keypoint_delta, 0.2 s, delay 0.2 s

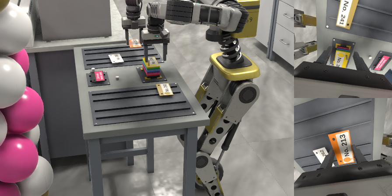R -73 695 1966, 0 100 0, 98 0 19, 55. L 27 662 1658, 0 100 1, -99 0 -17, 67. Base. Camera 765, -1 46 89, 100 1 0

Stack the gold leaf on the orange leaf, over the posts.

R530474414507500500495499498 L524531416499501501500501496 B500500500
